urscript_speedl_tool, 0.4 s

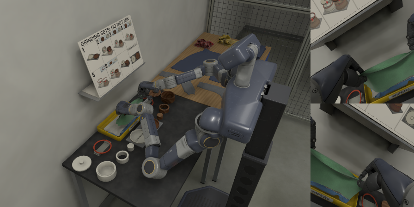R -92 986 1300, -43 90 5, -79 -40 46, 0, tips 15 34 124, 17 49 125, 7 45 62, -10 43 56, -22 42 51. L -183 985 1137, -26 90 35, 79 40 -46, 0, tips 14 -36 125, 17 -50 125, 6 -45 63, -10 -43 56, -22 -42 51. Base. Camera 1170, 0 63 78, 100 -1 0

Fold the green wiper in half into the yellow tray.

speedl(in_tool([-0.008, 0.066, 0.042, -0.07, -0.01, -0.02]), a=5) # right
rq_move(255) # right
set_thumb([0.000, 0.000, 0.000]) # right
set_index([0.000, 0.000, 0.000]) # right
set_middle([0.000, 0.000, 0.000]) # right
set_ring([0.000, 0.000, 0.000]) # right
set_little([0.000, 0.000, 0.000]) # right
speedl(in_tool([-0.007, -0.067, 0.042, 0.06, -0.01, 0.02]), a=5) # left
rq_move(255) # left
set_thumb([0.000, 0.000, 0.000]) # left
set_index([0.000, 0.000, 0.000]) # left
set_middle([0.000, 0.000, 0.000]) # left
set_ring([0.000, 0.000, 0.000]) # left
set_little([0.000, 0.000, 0.000]) # left
set_base([0.000, 0.000, 0.000])
